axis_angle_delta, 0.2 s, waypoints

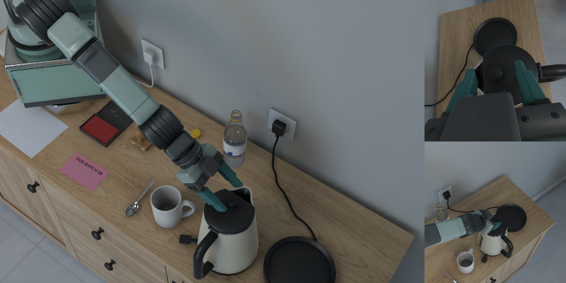R 594 405 250, 42 58 -70, 75 -65 -9, 59. Camera 1202 280 1309, -58 9 -81, 15 99 0

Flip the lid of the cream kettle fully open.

position: 0.4 0.9 -1.4; rotation: 0.71 -0.69 -0.13 3.8; gripper: 5.2
